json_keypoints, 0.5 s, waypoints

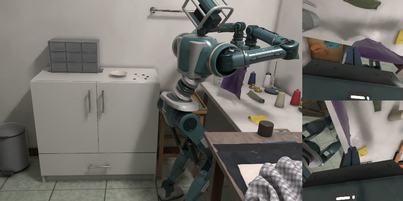R 334 -68 1047, 0 -1 -100, 95 -30 1, 2. L 397 130 1049, 0 -1 -100, -30 -95 1, 2. Base. Camera -842 -1400 1416, 36 87 -35, 93 -37 4
{"right": {"points": [333.3, -67.6, 1167.5, 323.4, -65.1, 1047.4, 344.1, -71.7, 1047.5]}, "left": {"points": [396.9, 131.1, 1168.8, 393.3, 119.9, 1048.9, 399.8, 140.5, 1048.7]}, "base": [0.0, 0.0, 0.000]}

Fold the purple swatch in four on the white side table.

{"right": {"points": [333.0, -67.7, 1167.5, 324.2, -65.4, 1047.4, 343.3, -71.5, 1047.6]}, "left": {"points": [396.9, 131.1, 1168.8, 393.5, 120.3, 1048.9, 399.6, 140.1, 1048.7]}, "base": [-0.1, 0.0, 0.000]}
